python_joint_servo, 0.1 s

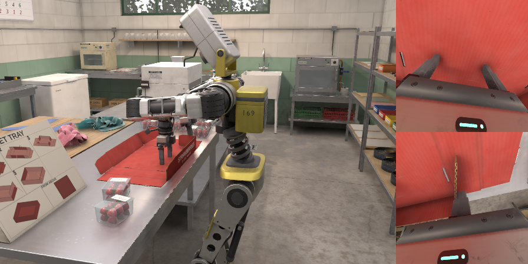R joints 103 78 -123 127 88 -79 49, 279 -312 57, -19 0 -98, -2 -100 0, 0. L joints 84 -2 -107 92 -97 74 -84, 335 -80 15, 0 0 -100, 1 -100 0, 100. Torso joints 441. Base. Camera -241 1460 586, 25 -93 -26, -97 -26 0
right.servo_j([1.804, 1.359, -2.150, 2.216, 1.544, -1.386, 0.848])
right.gripper.move(0.000)
left.servo_j([1.460, -0.026, -1.865, 1.607, -1.692, 1.286, -1.470])
left.gripper.move(0.100)
torso.move(0.441)
base.move(0.000, 0.000, 0.000)

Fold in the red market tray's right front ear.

right.servo_j([1.765, 1.229, -2.120, 2.242, 1.524, -1.318, 1.001])
left.servo_j([1.436, -0.028, -1.886, 1.584, -1.710, 1.264, -1.483])
torso.move(0.440)
base.move(0.000, 0.000, -0.001)
